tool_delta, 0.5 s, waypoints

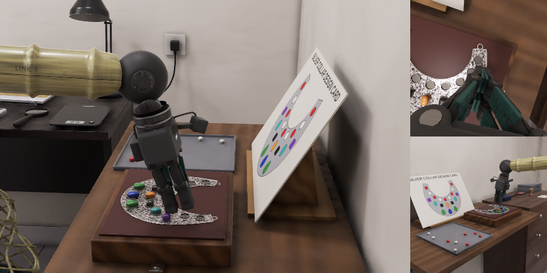R -45 448 874, 25 97 -1, -6 0 -100, 0. Base. Camera 1380, 0 35 94, 100 -1 0

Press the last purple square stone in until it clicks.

R498500511500500500500
